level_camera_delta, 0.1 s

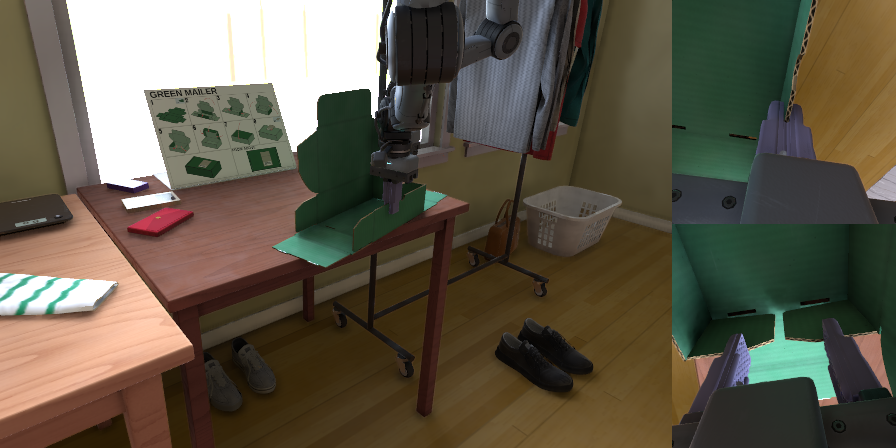R 163 345 1157, -1 100 1, -81 -1 58, 63. L 131 366 974, 0 100 0, 79 1 -61, 3. Base. Camera 429, 1 39 92, 100 -1 0

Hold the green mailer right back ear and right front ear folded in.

R500507500499500500502 L500501500500500500519 B500500500
